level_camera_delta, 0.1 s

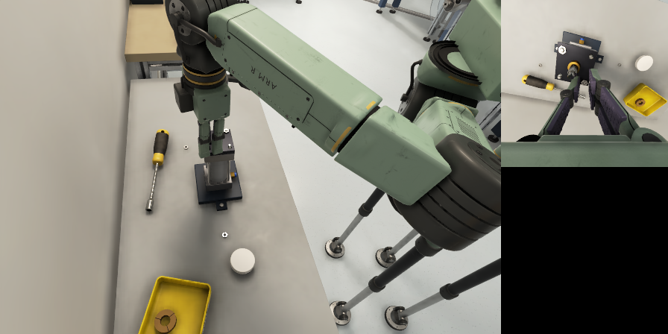R -46 420 389, 0 100 0, 42 0 -91, 15. Base. Camera 584, 6 78 62, 100 -8 0

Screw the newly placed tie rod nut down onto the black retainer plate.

R500499501500490500492 B500500500
